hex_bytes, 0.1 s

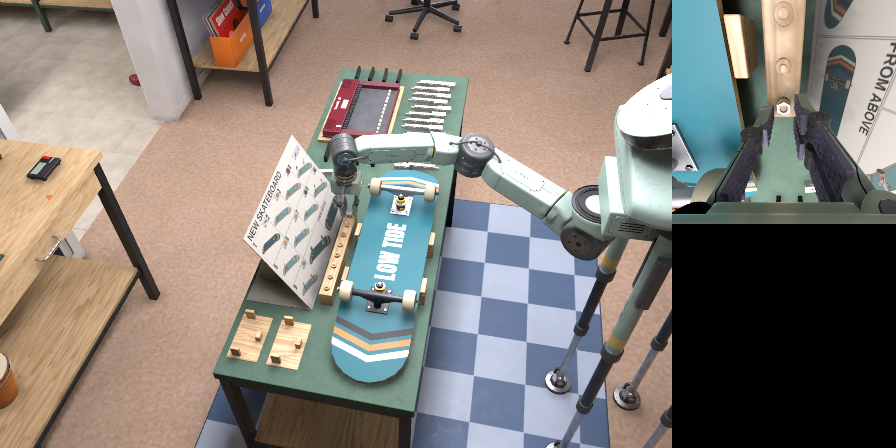R -46 1269 1271, 2 100 9, -97 0 24, 21. Base. Camera 1346, -5 72 69, 100 7 0

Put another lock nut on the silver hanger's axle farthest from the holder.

8077FF7FC7FA72E807D26800800800
